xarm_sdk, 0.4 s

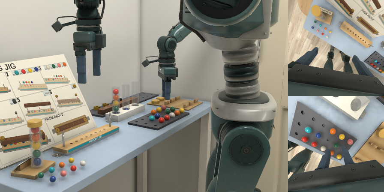R 254 -376 85, 0 0 -100, 38 -93 0, 35. L 398 122 250, 0 0 -100, 0 -100 0, 110. Base. Camera 48 1101 431, 19 -95 -23, -98 -20 0
right.set_servo_cartesian([253.7, -376.1, 85.1, -179.9, 0.1, 22.2])
right.set_gripper_position(273)
left.set_servo_cartesian([398.4, 122.1, 249.8, 180.0, 0.0, 0.1])
left.set_gripper_position(850)
base.move(0.0, 0.0, 0.0)

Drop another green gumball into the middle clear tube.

right.set_servo_cartesian([244.3, -378.0, 57.8, -179.9, 0.2, 22.6])
left.set_servo_cartesian([398.6, 122.0, 249.8, 180.0, 0.0, 0.1])
base.move(-0.2, -0.1, 0.0)
